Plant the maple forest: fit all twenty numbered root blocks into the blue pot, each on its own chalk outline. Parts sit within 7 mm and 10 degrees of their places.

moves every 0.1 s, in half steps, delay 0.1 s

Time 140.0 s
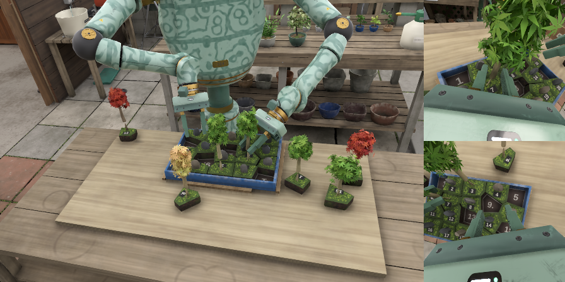C538 R468666465507587451401499484046e398591486 L510671451428545448439494579030e593612526

R418498491 L561464534500490500500
R400498486 L571462528500474500500
R394500487 L576464518500456500500
R389502486 L592466504500440500500
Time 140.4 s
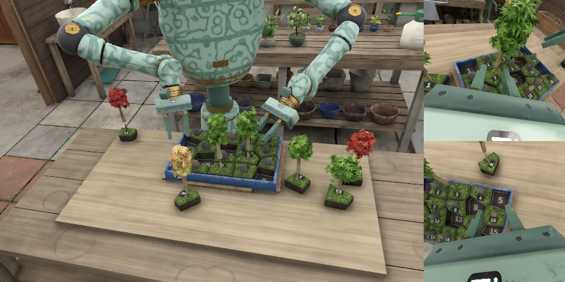C538 R453666463507587451401499484046e383588494 L522665457433545442432494573034e604603531

R388500484 L609470491500430500500
R388500484500502500500 L619478477502426499500
R390500483 L624488467501422497500
R397500485 L627504462499422498500
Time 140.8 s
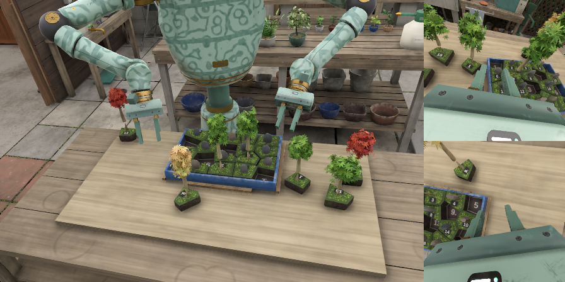C538 R429666459507587451401500485046e367583508 L543659456466546418406494535034e611596537

R410500485 L625522463499420498500
R433500490 L620540462500420500500
R457500492 L610552463500422500500e453552470
R478500497 L592552461500430500500
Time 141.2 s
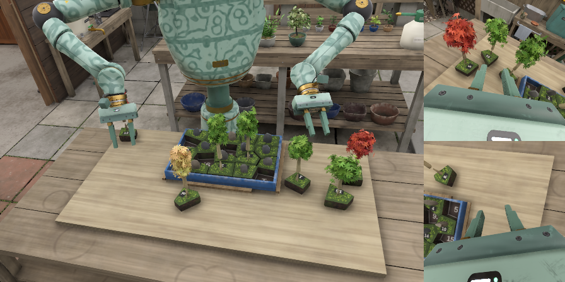C538 R411666457507587451401500485046e359579520 L569662449515547413402494480034e609602538

L571542462502440499500
L547530471502458499500
L527518480500478500500
L511508490500490500500
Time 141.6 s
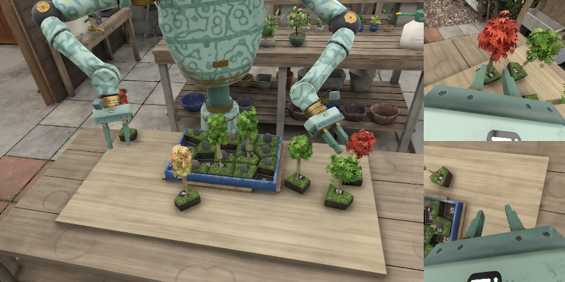C538 R408666456507587451401500485046e358579522 L585671442549547427419495442034e598611530

hold
L500500500
hold
hold
hold
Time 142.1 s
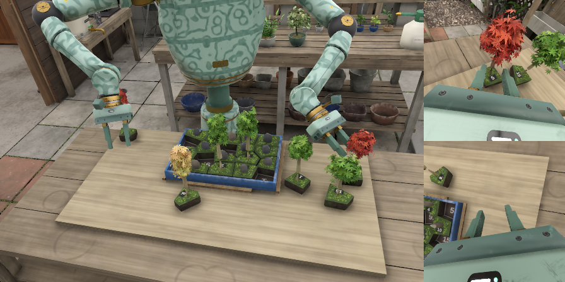C538 R408666456507587451401500485046e358579522 L587673440552547429421495438034e596612529

L500500500
L499500498
hold
L500500500
hold
R500498500
L504502499
L513506493
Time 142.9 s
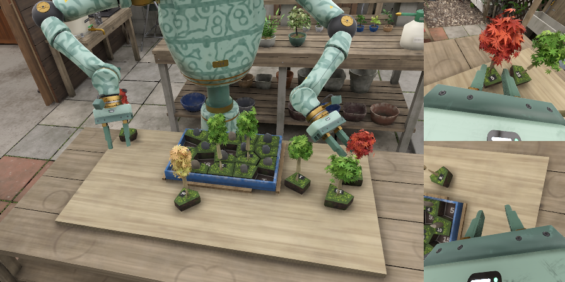C538 R408666456507587451401500485046e358579522 L587673440552547429421495439034e596612529

L518512485
L520516478
L521516476502502499500
L519514476
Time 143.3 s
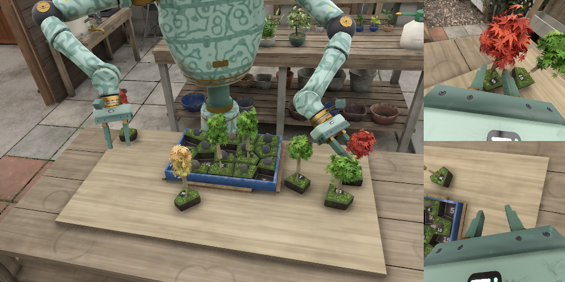C538 R408666456507587451401499485046e358579522 L590675437552547429421495438034e595612528

L513510483500500500500
L507506489
L504502494
hold
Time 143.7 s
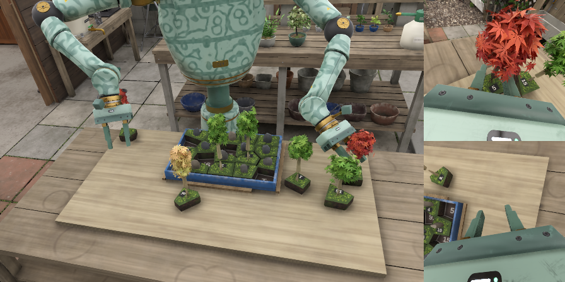C538 R408666456507587451401499485046e358579522 L593678433552548429421495439034e592612526

hold
L499500503500500500476
hold
hold
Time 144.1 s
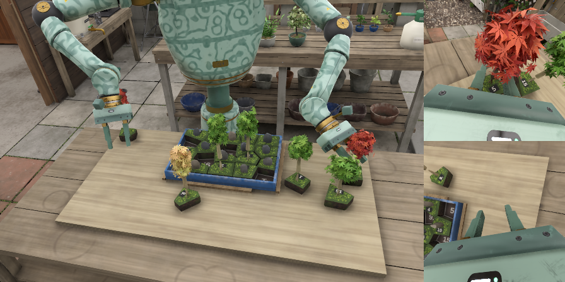C538 R408666456507587451401500485046e358579522 L593678433552548429421495439025e592612525

L500500500500500500497
hold
hold
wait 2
L500484500
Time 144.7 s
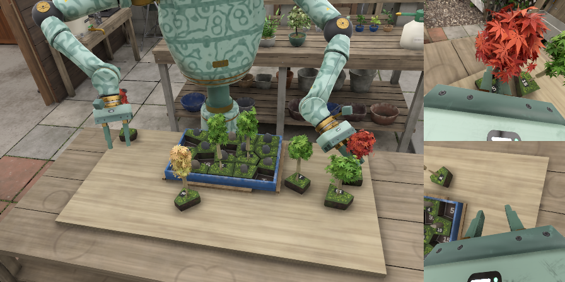C538 R408666456507587451401500485046e358579522 L593678433552548429421495439010e592612525

L500466500500504500500
L496438501499510498500
L489420504500518500500e550452514
L473404507500522500500e553444519
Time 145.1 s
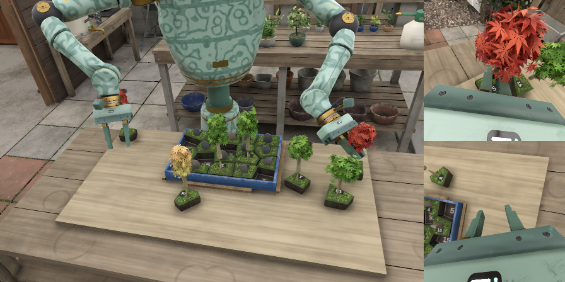C538 R408666456507587451401500485046e358579522 L592669433549547427418496443010e596609527

L460402514500526500500e550446521
L447402519500528500500e543450521
L438406522500528500500e534456518
L428412525498526501500e527462516
